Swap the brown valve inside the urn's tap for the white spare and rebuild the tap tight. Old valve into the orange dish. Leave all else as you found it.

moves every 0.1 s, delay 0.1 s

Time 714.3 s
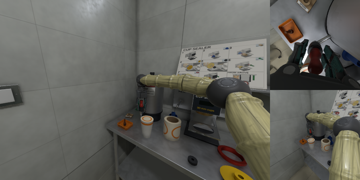C512 R512576427500600500598499522052e582521330

R499501500500449500500
R499500500500449500500
R500500499500448500500
R500500500499449500500
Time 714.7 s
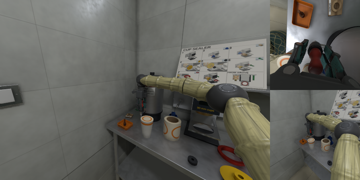C512 R512576427500600500555499584052e585527333

R500500500499449500500
R500500500500448500500
R500500500500448501500
R499500499499449500500
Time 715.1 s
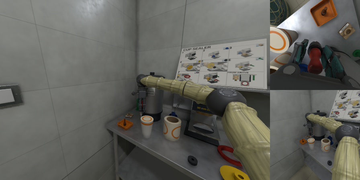C512 R512576427500600500481500598052e587532335

R499500500500448500500
R499500500500448500500
R500500500500449500500
R500500500500449500500
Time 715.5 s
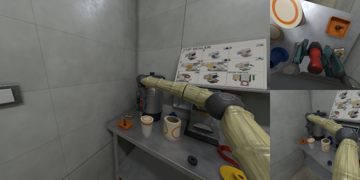C512 R512576427500600500418500557052e589537337

R500500499499448500500
R500500500499448500500
R499500500500449500500
R499500500500449500500
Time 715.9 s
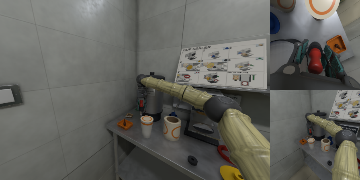C512 R512576427500600500401500483052e589541338

R500500500500458500500
R500500500500478500500
hold
R500499499
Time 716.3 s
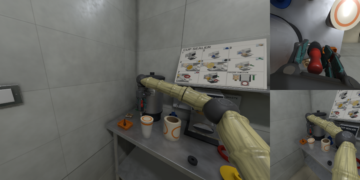C512 R512576427500600500421500439052e589544339

hold
R500500500500500500482
hold
hold
hold
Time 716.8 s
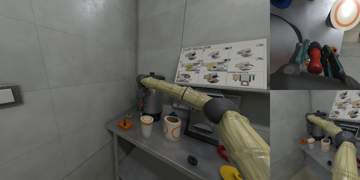C512 R512576427500600500420500439041e590544339

R499500499500510500500
R499500499500530500500
R499500499500545500490
R500500500500551500500
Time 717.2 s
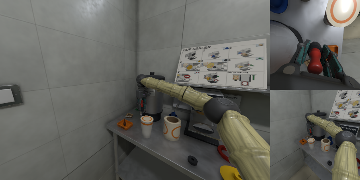C512 R512576427500600500410500456041e589543339

R500500500500552500500
R500500500500552499500
R500500500500552499500
R500500500500552499500
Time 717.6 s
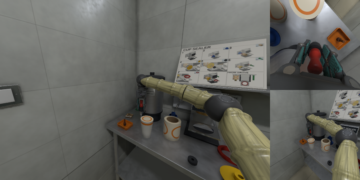C512 R512576427500600500405500531041e589539338

R500500500500552499500
R500500500500552499500
R500500499500551499500
R500500499500551499500
